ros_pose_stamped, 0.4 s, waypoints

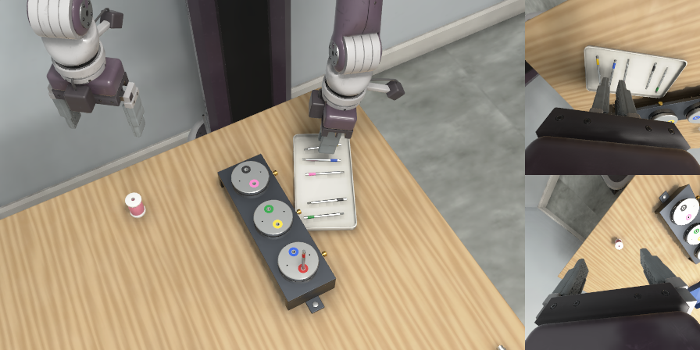R 359 -321 213, 0 0 -100, 44 90 1, 94. L 398 29 64, -1 -14 -99, 95 -31 3, 16. Camera 1004 -222 983, -53 11 -84, 27 96 -4
right_pose: {position: {x: 0.3591, y: -0.3213, z: 0.2128}, orientation: {x: 0.228, y: 0.974, z: 0.003, w: 0.001}}
right_gripper: {position: 0.0940}
left_pose: {position: {x: 0.3980, y: 0.0295, z: 0.0642}, orientation: {x: 0.808, y: 0.585, z: -0.047, w: 0.054}}
left_gripper: {position: 0.0157}

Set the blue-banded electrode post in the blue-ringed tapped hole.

right_pose: {position: {x: 0.3597, y: -0.3203, z: 0.2130}, orientation: {x: 0.228, y: 0.974, z: 0.002, w: 0.000}}
left_pose: {position: {x: 0.3949, y: 0.0231, z: 0.0275}, orientation: {x: 0.784, y: 0.562, z: -0.213, w: 0.152}}
